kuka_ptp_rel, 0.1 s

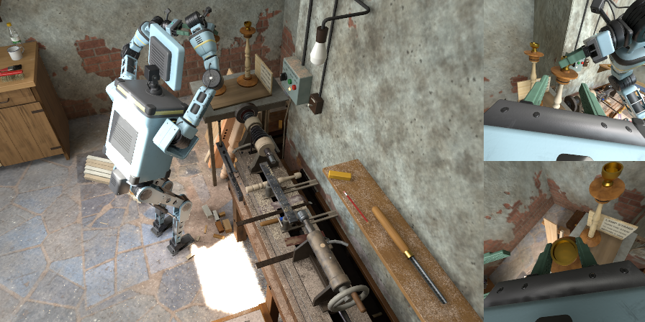R joints 154 1 -62 60 77 -95 40, 531 43 1436, 71 28 -65, 37 -93 1, 43. L joints 128 58 -51 109 113 -44 3, 465 157 1425, 49 -87 -3, -87 -49 -2, 60. Torso joints 417. Base. Camera -635 -1521 2450, 46 52 -72, 75 -67 -1

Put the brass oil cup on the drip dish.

R: PTP_REL {A1 -0.08, A2 -0.04, A3 0.00, A4 -0.03, A5 0.03, A6 -0.03, A7 0.05}
R: GRIP(33.1)
